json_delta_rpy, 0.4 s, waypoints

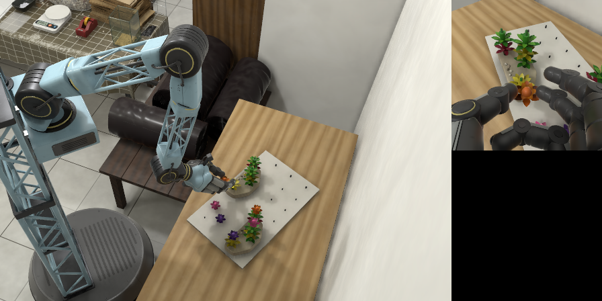R 552 -303 994, 78 -9 -62, -11 -99 0, 25, tips 0 -25 176, 30 32 178, 0 23 178, -30 -25 119. Base. Camera 29 -1176 2470, 32 53 -79, 88 -47 4

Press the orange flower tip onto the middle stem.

{"arm": {"position": {"x": 103.2, "y": 40.6, "z": 28.6}, "rotation": {"roll": -0.6, "pitch": 0.1, "yaw": -21.8}, "grip": 0.07, "thumb": {"thumb_x": 0.0, "thumb_y": 5.3, "thumb_z": -1.4}, "index": {"index_x": 0.0, "index_y": 0.1, "index_z": 0.3}, "middle": {"middle_x": 0.0, "middle_y": -9.4, "middle_z": -2.9}, "ring": {"ring_x": 0.0, "ring_y": 0.0, "ring_z": 0.3}}, "base": {"forward": -0.1, "left": 0.0, "turn_left": 0.0}}
